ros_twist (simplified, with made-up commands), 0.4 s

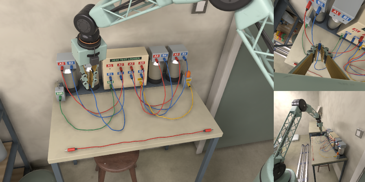R 775 -574 189, 8 -20 -98, -95 -33 -1, 12. Base. Camera 772 299 847, -20 -75 -63, -97 22 4

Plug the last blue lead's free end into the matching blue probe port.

twist: {linear: {x: -0.075, y: -0.175, z: 0.034}, angular: {x: 0.01, y: -0.01, z: -0.64}}
gripper: {position: 0.000}
cmd_vel: {linear: {x: 0.000, y: 0.000}, angular: {z: 0.000}}
